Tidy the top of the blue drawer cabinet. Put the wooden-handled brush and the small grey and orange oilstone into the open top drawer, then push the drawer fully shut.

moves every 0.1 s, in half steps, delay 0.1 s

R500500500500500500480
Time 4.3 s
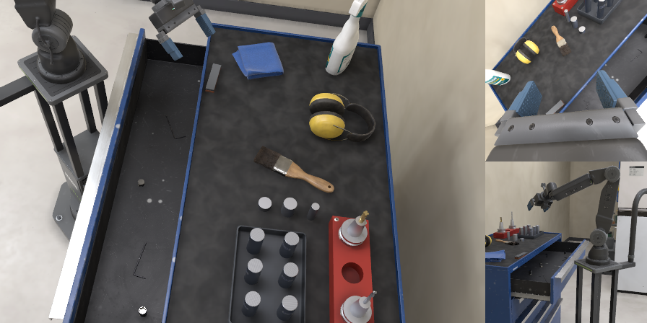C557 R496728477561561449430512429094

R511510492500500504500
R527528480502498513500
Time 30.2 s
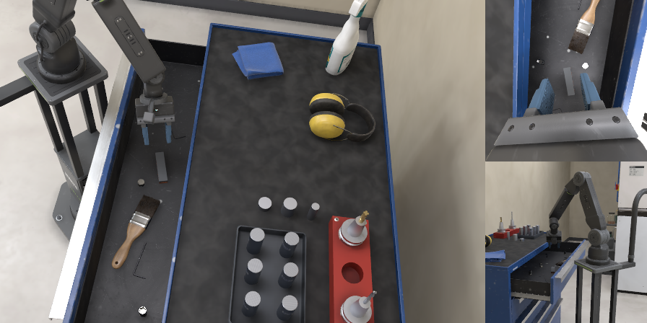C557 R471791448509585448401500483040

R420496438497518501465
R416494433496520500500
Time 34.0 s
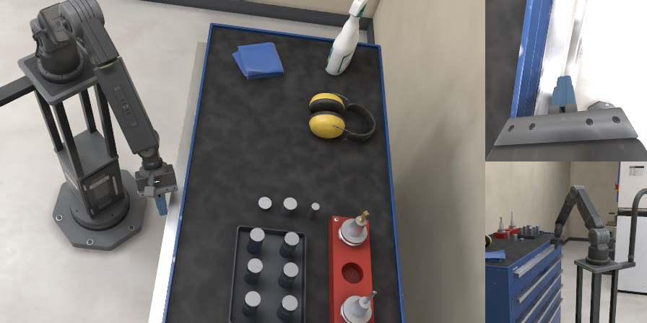C557 R481804404522579443404507473000

hold
hold
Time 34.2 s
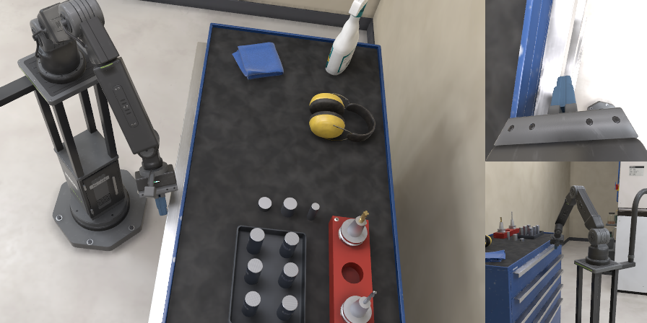C557 R481804404522579443404508473000

hold
R481492501500504500540
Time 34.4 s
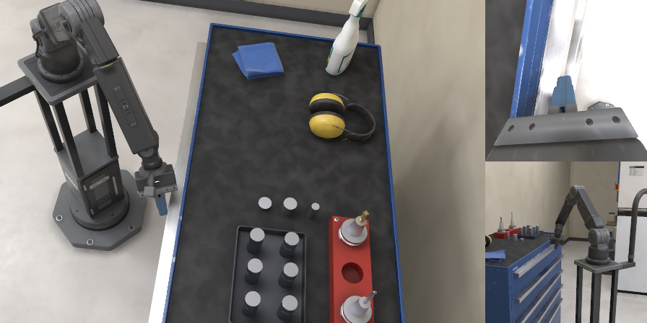C557 R481804404523579443404508473000

R452480504502508501540
R432462504500510500540
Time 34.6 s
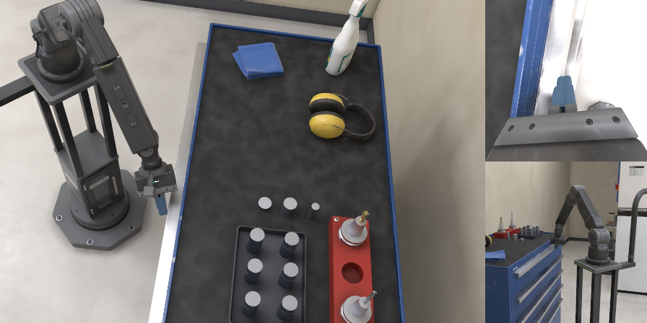C557 R478802405521579443404508475000

R432444504496512498540
R446428502493510496540
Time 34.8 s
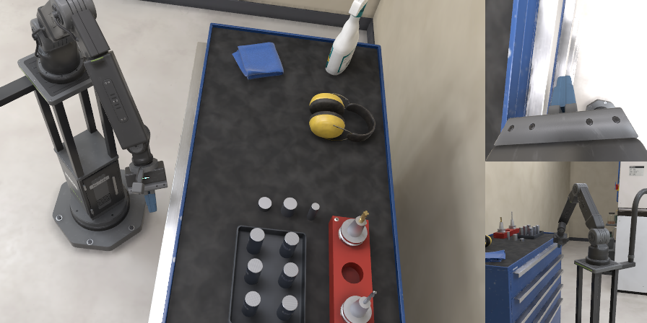C557 R473799405520579442403508477000

R465422501490506492540
R479432500490504492540
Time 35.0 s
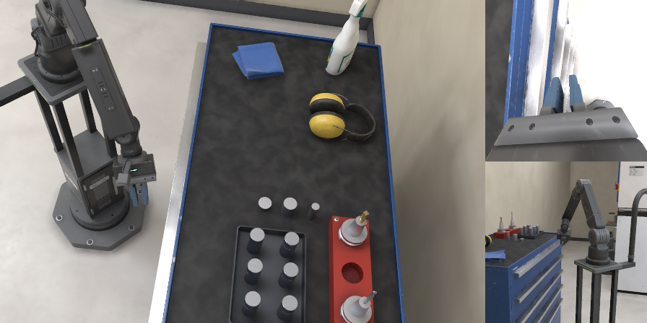C557 R466789405519577439402509481023

R488452500491504495540
R494476499496502498540
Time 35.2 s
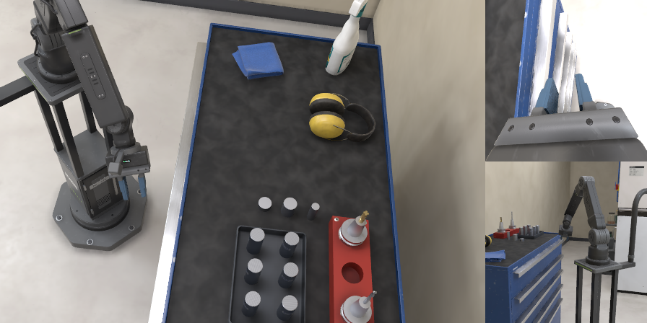C557 R464783405520574436402512482041

R498490499498500499540
R501498498500500500540
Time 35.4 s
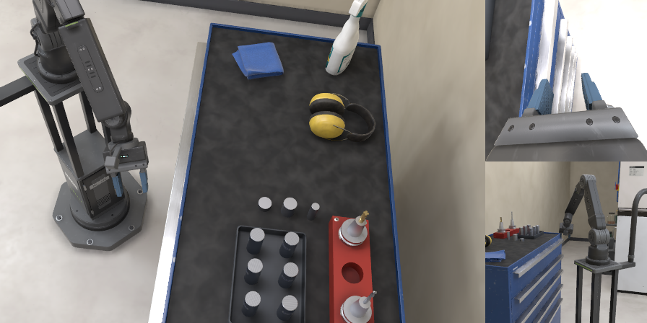C557 R463781405520573435402512483059

hold
hold
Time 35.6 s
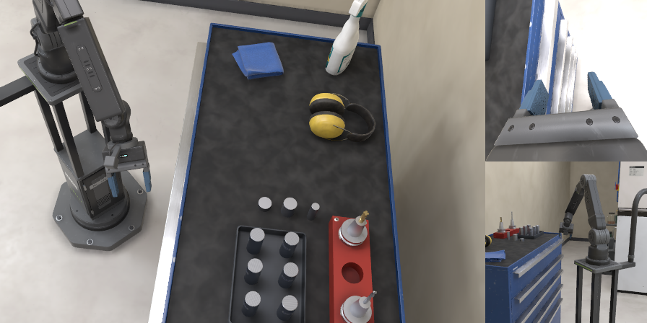C557 R464781405520573435402512483077

hold
hold
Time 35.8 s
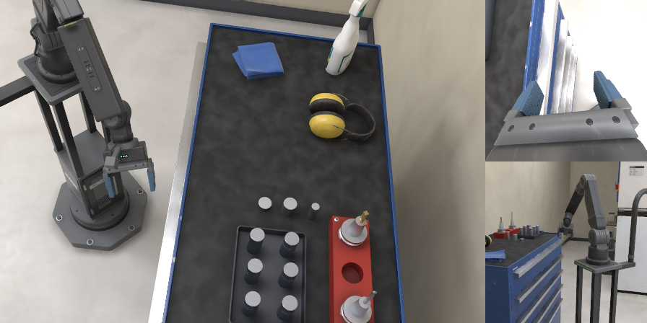C557 R464781405520573435402512483094

hold
hold
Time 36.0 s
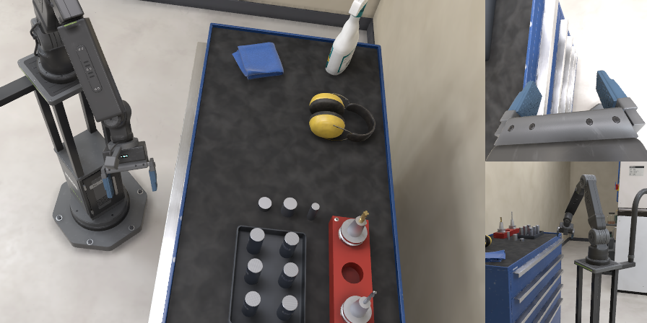C557 R464781405520573435402512483094

hold
hold
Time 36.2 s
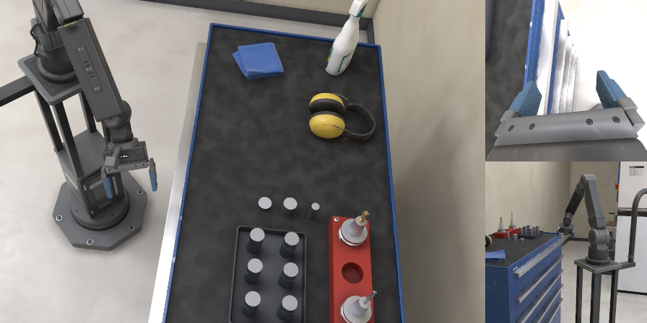C557 R464781405520573435402512483094

hold
hold
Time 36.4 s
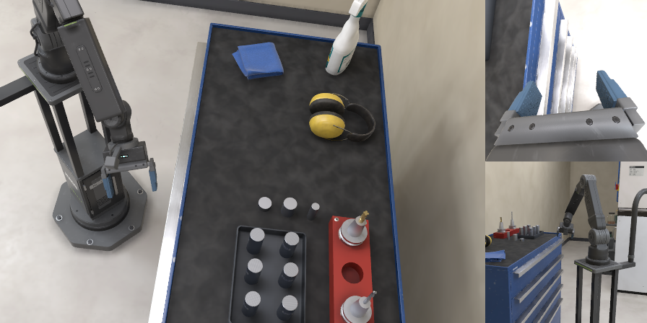C557 R464781405520573435402512483094

hold
hold
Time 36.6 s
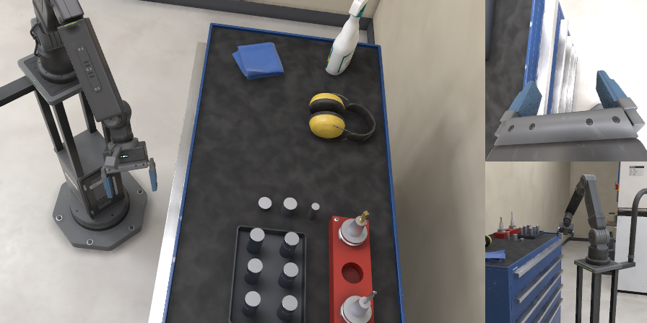C557 R464781405520573435402512483094

done
